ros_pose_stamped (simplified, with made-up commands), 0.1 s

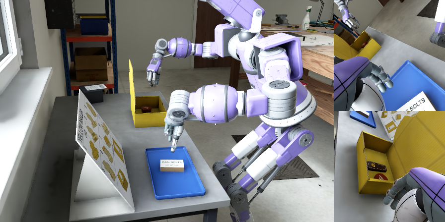R 430 -430 114, 1 0 -100, 57 82 0, 31, tips 15 24 124, 24 70 125, 6 70 125, -10 40 66. L 469 272 110, 14 -3 -99, 16 99 0, 61, tips 15 -9 124, 24 -84 125, 6 -85 125, -10 -40 66. Base. Camera 685 1249 655, -18 -91 -39, -98 18 2
right_pose: {position: {x: 0.4300, y: -0.4297, z: 0.1145}, orientation: {x: 0.298, y: 0.954, z: 0.002, w: 0.002}}
right_gripper: {position: 0.0311}
right_thumb: {thumb_x: 0.0148, thumb_y: 0.0237, thumb_z: 0.1241}
right_index: {index_x: 0.0238, index_y: 0.0699, index_z: 0.1251}
right_middle: {middle_x: 0.0060, middle_y: 0.0698, middle_z: 0.1248}
right_ring: {ring_x: -0.0098, ring_y: 0.0400, ring_z: 0.0657}
left_pose: {position: {x: 0.4687, y: 0.2723, z: 0.1101}, orientation: {x: 0.082, y: 0.994, z: -0.007, w: 0.070}}
left_gripper: {position: 0.0606}
left_thumb: {thumb_x: 0.0148, thumb_y: -0.0089, thumb_z: 0.1245}
left_index: {index_x: 0.0241, index_y: -0.0843, index_z: 0.1254}
left_middle: {middle_x: 0.0063, middle_y: -0.0847, middle_z: 0.1255}
left_ring: {ring_x: -0.0104, ring_y: -0.0402, ring_z: 0.0659}
base: {forward: 0.0000, left: 0.0000, turn_left: 0.000}

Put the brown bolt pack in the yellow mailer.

right_thumb: {thumb_x: 0.0149, thumb_y: 0.0238, thumb_z: 0.1239}
right_index: {index_x: 0.0239, index_y: 0.0695, index_z: 0.1251}
right_middle: {middle_x: 0.0060, middle_y: 0.0700, middle_z: 0.1249}
right_ring: {ring_x: -0.0099, ring_y: 0.0402, ring_z: 0.0654}
left_pose: {position: {x: 0.4681, y: 0.2715, z: 0.0782}, orientation: {x: 0.082, y: 0.994, z: -0.007, w: 0.069}}
left_gripper: {position: 0.0674}
left_thumb: {thumb_x: 0.0148, thumb_y: -0.0059, thumb_z: 0.1245}
left_index: {index_x: 0.0241, index_y: -0.0877, index_z: 0.1254}
left_middle: {middle_x: 0.0063, middle_y: -0.0881, middle_z: 0.1255}
left_ring: {ring_x: -0.0104, ring_y: -0.0405, ring_z: 0.0654}
base: {forward: 0.0000, left: -0.0001, turn_left: 0.000}
